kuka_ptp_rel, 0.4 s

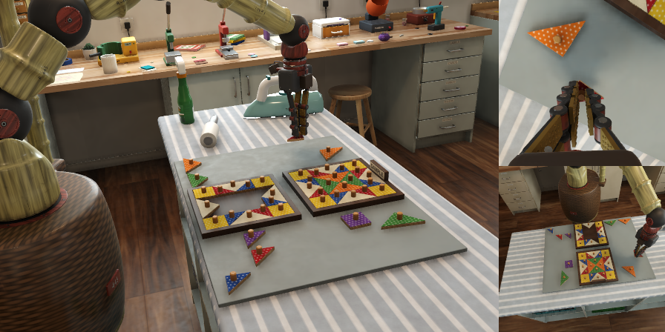R joints -47 45 19 57 -1 59 82, 550 557 80, 1 -1 -100, -56 -83 0, 8. Torso joints 247. Base. Camera 684 -797 597, -19 89 -42, 98 17 -7

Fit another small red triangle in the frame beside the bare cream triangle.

PTP_REL {A1 3.56, A2 -15.42, A3 7.96, A4 17.51, A5 0.29, A6 -9.78, A7 -6.38}
GRIP(0.0)
